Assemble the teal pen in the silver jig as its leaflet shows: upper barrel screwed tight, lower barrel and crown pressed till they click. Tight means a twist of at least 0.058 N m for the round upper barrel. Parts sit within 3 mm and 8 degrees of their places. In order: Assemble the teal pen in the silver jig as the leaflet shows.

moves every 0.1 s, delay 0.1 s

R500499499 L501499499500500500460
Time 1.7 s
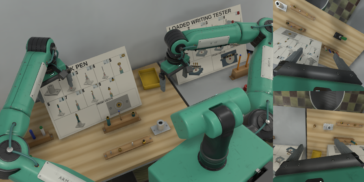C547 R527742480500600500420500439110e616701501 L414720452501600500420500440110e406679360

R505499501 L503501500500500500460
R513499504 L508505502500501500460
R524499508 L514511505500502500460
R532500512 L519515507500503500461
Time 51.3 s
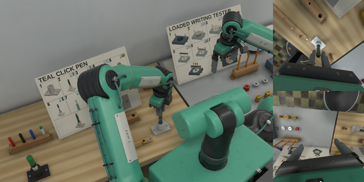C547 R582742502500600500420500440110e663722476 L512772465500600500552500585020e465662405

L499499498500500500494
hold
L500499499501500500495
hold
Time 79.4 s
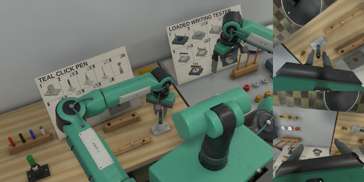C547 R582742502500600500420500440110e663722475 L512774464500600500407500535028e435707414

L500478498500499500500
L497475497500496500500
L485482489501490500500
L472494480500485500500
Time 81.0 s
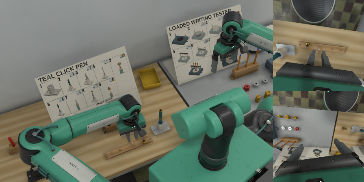C547 R582742502500600500420500440110e663722475 L481790443500600500407500464022e408713389

L499506498e500501501
L500503499e500499501
hold
L500500499
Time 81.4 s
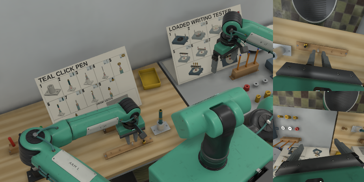C547 R582742502500600500420500440110e663722475 L480793443500600500408500462022e408713389

hold
hold
L500503499
L500506499
L500508499
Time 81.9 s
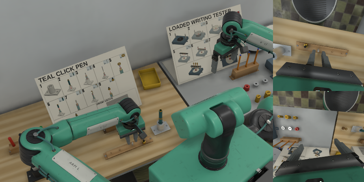C547 R582742502500600500420500440110e663722475 L480793443500600500408500462022e409714389

L500508499
L501506499
L500503499
L500501499
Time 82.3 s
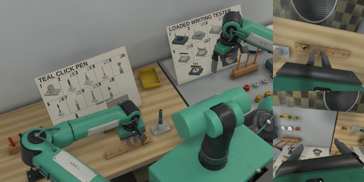C547 R582742502500600500420500440110e663722475 L480797443500600500408500462022e409716390

hold
L500499499501499500485
hold
L500499499500500500500
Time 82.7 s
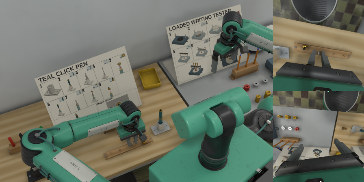C547 R582742502500600500420500440110e663722475 L480797443500600500408500461006e409716390

hold
hold
hold
L500493499
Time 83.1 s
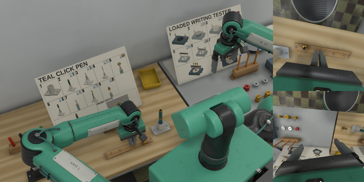C547 R582742502500600500420500440110e663722475 L481797443500600500408500461006e409716390

L501487499
L505481502
L510476505
L517469511
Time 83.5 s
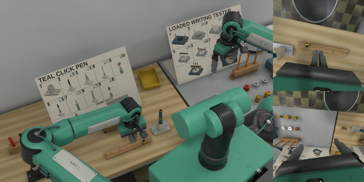C547 R582742502500600500420500440110e663722475 L482791444500600500408500461006e409714390

L524465515e519481519
L529463518e525478523
L530465519
L530468520
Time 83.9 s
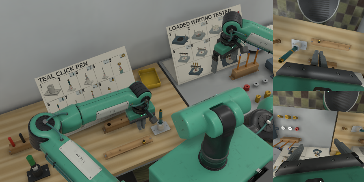C547 R582742502500600500420500440110e663722475 L493777451499600500408499461006e417706397

L529471519
L527475517500500500500
L525480516
L521485514
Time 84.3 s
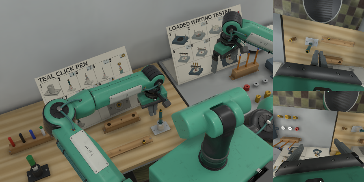C547 R582742502500600500420500440110e663722475 L506764461499600499408499461006e431699408

L517491511
L512497507
L507501504
L503503501
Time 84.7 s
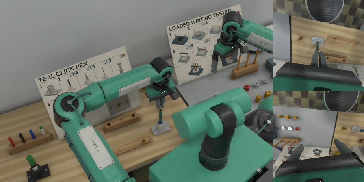C547 R582742502500600500420500440110e663722475 L512763465499600499408499461006e436699412

L501502499
hold
L500500499
hold
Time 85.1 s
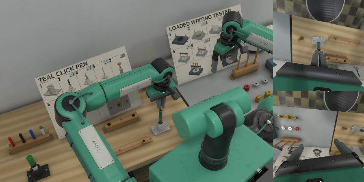C547 R582742502500600500420500440110e663722475 L512763465499600500408499461006e436699412

hold
L499501498
L499504498500500499500
L499504498
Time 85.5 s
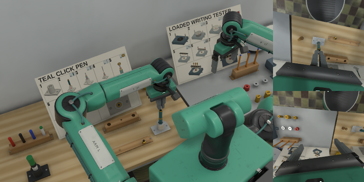C547 R582742502500600500420500440110e663722475 L512764465500600500408500461006e436700412

L500503498
L500503498
L500504498
L500505499
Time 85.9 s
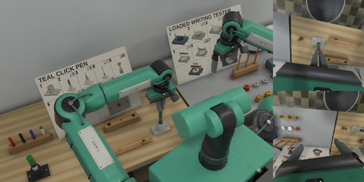C547 R582742502500600500420500440110e663722475 L512766465500600499408500461006e436701412

L500504499
L500502498
L500500498501500500516
hold
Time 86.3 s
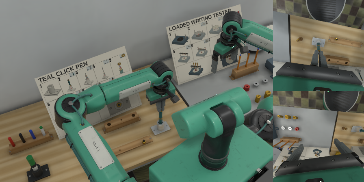C547 R582742502500600500420500440110e663722475 L512768465500600500408500461016e435702413

L500500499500500500500
hold
hold
hold
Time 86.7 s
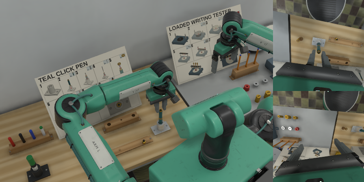C547 R582742502500600500420500440110e663722475 L512768465500600500408500461022e436702413

L500493498500500500506
L501487499
L509487503e510492504
L519493506
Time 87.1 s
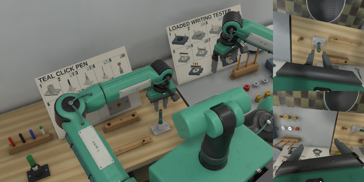C547 R582742502500600500420500440110e663722475 L514764465500600500408500461028e437700413

L529504511
L535516513
L536525513
L531528511
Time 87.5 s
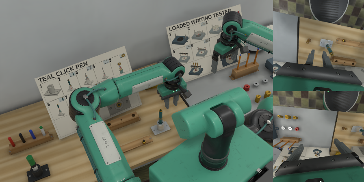C547 R582742502500600500420500440110e663722475 L528770471500600499408500461028e450703421

L525529509501500500500
L519527506
L512523503
L507519502
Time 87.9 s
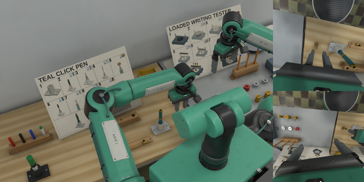C547 R582742502500600500420500440110e663722476 L536782474500600500408500461028e458710426

L504514501
L502510499
L501506499
L500503499
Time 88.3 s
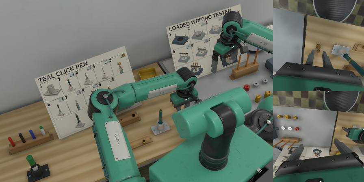C547 R582742502500600500420500440110e663722476 L538787475500600500408500461028e460713427

hold
hold
hold
L499501498
L499504499
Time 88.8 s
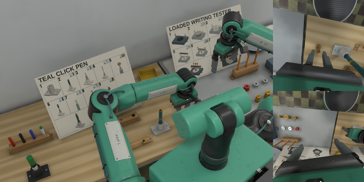C547 R582742502500600500420500440110e663722476 L538788475500600500408500461028e460713427

L500506499
L500506499
L500504499
L500502499
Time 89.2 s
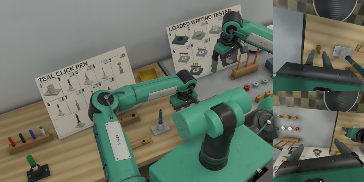C547 R582742502500600500420500440110e663722476 L538791475500600500408500461028e460715427

hold
hold
L500499498500499500472
hold
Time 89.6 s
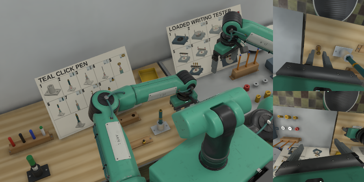C547 R582742502500600500420500440110e663722476 L538791475500600500408500461015e460715427

hold
hold
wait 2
L499492499
L499485499
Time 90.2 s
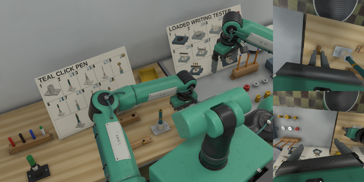C547 R582742502500600500420500440110e663722476 L538791475500600500408500461015e460715427

L500478499
L500474498500499500500
L499473498500494500500e502483498
L498478498500487500500
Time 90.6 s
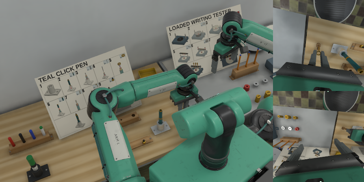C547 R582742502500600500420500440110e663722476 L537780475500600500410500457015e459708426

L497481497500483500500
L495484496500483500500
L492486496500483500500
L491486495500482500500
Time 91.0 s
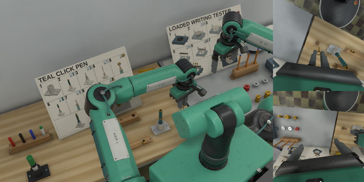C547 R582742502500600500420500440110e663722475 L535773474500600500423500436015e458703424

L491487495500482500500
L491488495500482500500
L490487495500482500500
L490487494500482500500
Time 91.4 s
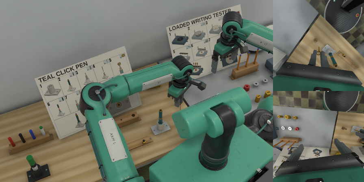C547 R582742502500600500420500440110e663722475 L531768473500600499443500418015e454699422

L489488494500482500500
L489488494500482500500
L489489494500482500500
L489489494500482500500
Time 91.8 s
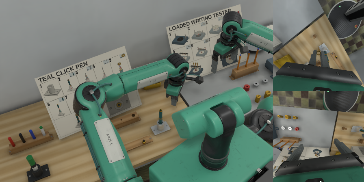C547 R582742502500600500420500440110e663722475 L527763470500600499468499405015e450695419

L488490494500482500500
L488490493500482500500
L488490493500482500500
L488491494500482500500e493489491
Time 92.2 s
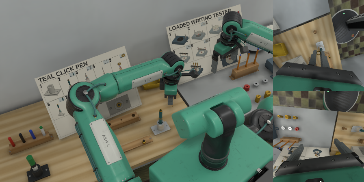C547 R582742502500600500420500440110e663722475 L522760469501600499491499400015e447692416

L487492494500482500500e492489490
L487493493500483500500e491492491
L486494493500483500500e490493491
L487496493500483500500e491494492
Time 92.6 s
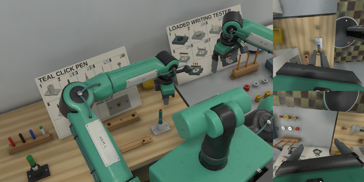C547 R582742502500600500420500440110e663722475 L516756466501600499521499402015e442686411

L489500494500484500500e493496493
L492505495500487500500e496499496
L496513497500493500500
L499517499
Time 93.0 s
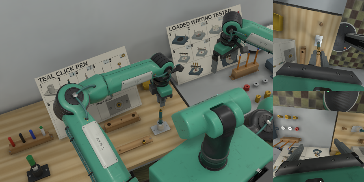C547 R582742502500600500420500440110e663722475 L512759465501600499538499408015e440685409

L500516499
L500511498
L500506498
L500503498
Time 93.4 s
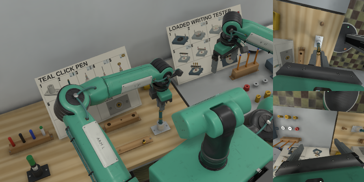C547 R582742502500600500420500440110e663722475 L512765465501600499538499408015e440688410

L500501499
hold
hold
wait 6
L499501497502500496500
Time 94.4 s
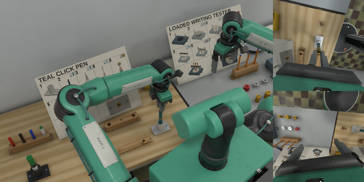C547 R582742502500600500420500440110e663722475 L513765465501600499538499408015e440688410

L498503496503500491500
L497504496505500487500
L498503497506500486500
L499503498506500487500
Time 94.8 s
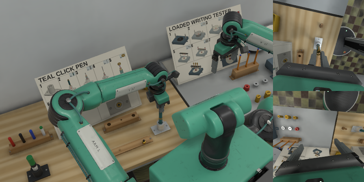C547 R582742502500600500420500440110e663722476 L512766464515599505538499408015e429694405

L500503499504500489500
L500503499502500493500
L500502499
L501501499
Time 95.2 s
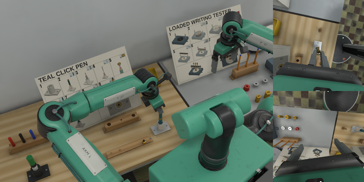C547 R582742502500600500420500440110e663722475 L512768464528596509538498408015e424699402

hold
L502500499500500501500
L502500500499500503500
L501500499497500508500
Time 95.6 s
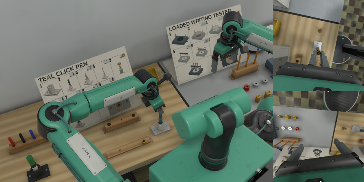C547 R582742502500600500420500440110e663722475 L512768464527596509538498408015e425699404

L500500499495500512500
L500499499495500514500
L500499498495500514500e528482514
L499499498496500511500
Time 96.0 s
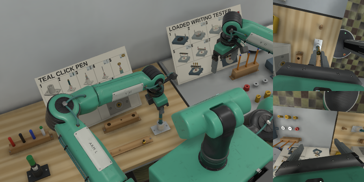C547 R582742502500600500420500440110e663722475 L512769464512599503538498408015e433694408

L498499498497500508500
L498500498498500504500
hold
hold
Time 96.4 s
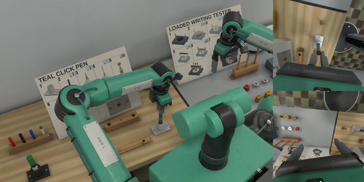C547 R582742502500600500420500440110e663722475 L512769464500600498538498408015e440690411

hold
L500499498500500500513
hold
hold
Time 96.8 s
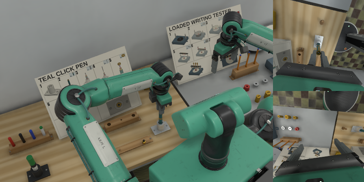C547 R582742502500600500420500440110e663722475 L512769464500600498538498408026e440690411

hold
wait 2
L500493499500500500494
L499488497
L492490491
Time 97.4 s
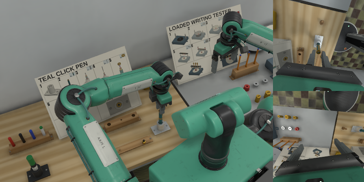C547 R582742502500600500420500440110e663722475 L512766464500600498538498408022e440689410

L484496483
L475508475501500500500
L471520471
L472529472
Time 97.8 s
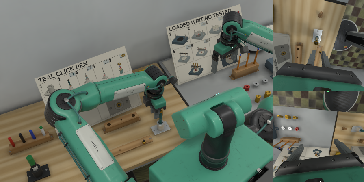C547 R582742502500600500420500440110e663722475 L503770455500600499538499408022e430689403

L475533475e478512486
L483533481e485512492
L488532486e490514497
L493527492501500500500
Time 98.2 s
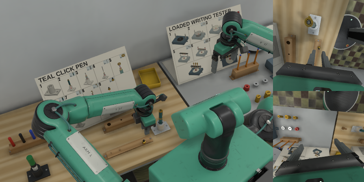C547 R582742502500600500420500440110e663722475 L494784447500600499538499408022e423694399

L495522495
L497515497
L499511498
L500506499
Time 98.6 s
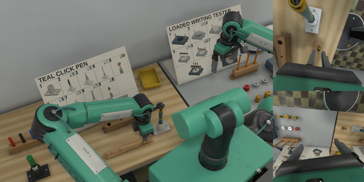C547 R582742502500600500420500440110e663722475 L493792446500600499538499408022e422698400

L500503499
hold
hold
hold
L500503498
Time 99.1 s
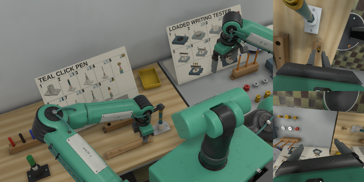C547 R582742502500600500420500440110e663722475 L493793446500600499538499408022e422699400

L499507498
L499508498
L500507499
L500505499
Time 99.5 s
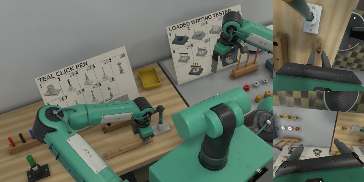C547 R582742502500600500420500440110e663722475 L493796445500600499538499408022e422701401

L500503499
hold
hold
L500500499500500500478
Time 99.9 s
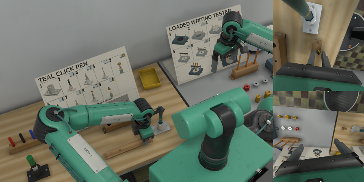C547 R582742502500600500420500440110e663722475 L493797446500600499538499408022e422702401

hold
hold
hold
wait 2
L500493499
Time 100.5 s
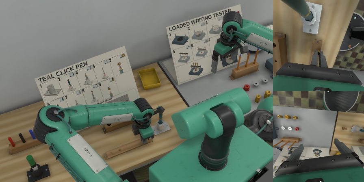C547 R582742502500600500420500440110e663722475 L493797446500600499538499408006e422702401

L501486500
L504478502
L507472505
L513464511e512482504
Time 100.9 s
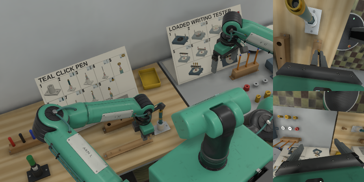C547 R582742502500600500420500440110e663722475 L495789447500600499538499408006e423697401

L518458516e517479507
L521456519e520481509
L522459520e520485510
L521464519e521488511
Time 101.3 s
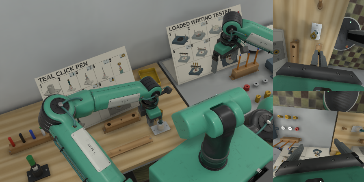C547 R582742502500600500420500440110e663722475 L503771455500600499538499408006e431689404

L519471517
L516478514
L514484512
L510492509
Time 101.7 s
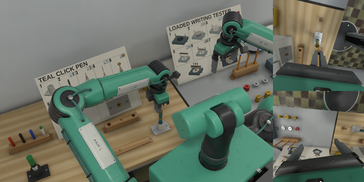C547 R582742502500600500420500440110e663722475 L511761462500600499538499408006e438686408

L506499506
L503502502
L501503500
hold
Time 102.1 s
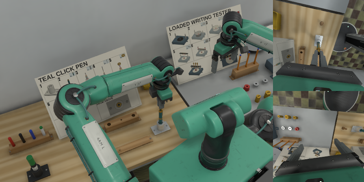C547 R582742502500600500420500440110e663722475 L512762464500600499538499408006e440686409

hold
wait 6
L499501498
L499503497501500499500
L499504498
